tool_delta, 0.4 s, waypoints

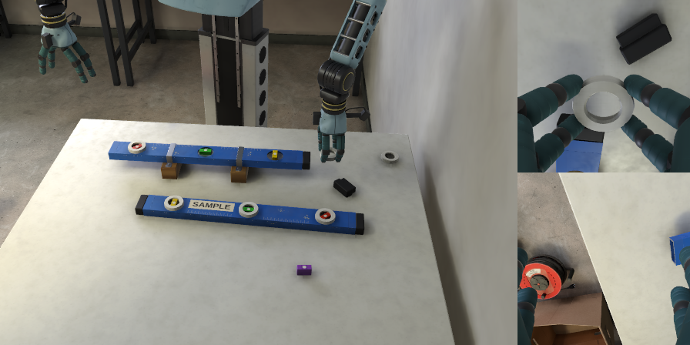R -516 692 1275, 0 100 0, 93 0 -36, 112, tips 19 -66 131, 19 66 131, -19 66 131, -19 -66 131. L 183 835 1100, 1 100 0, 3 0 -100, 29, tips 19 22 130, 19 -23 131, -19 -24 131, -19 22 130. Base. Camera 929, 0 63 77, 100 0 0

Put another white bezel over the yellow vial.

R500500500500500500500 L381470496500498550485t499489496i500517494m500518494r500484494 B500500500
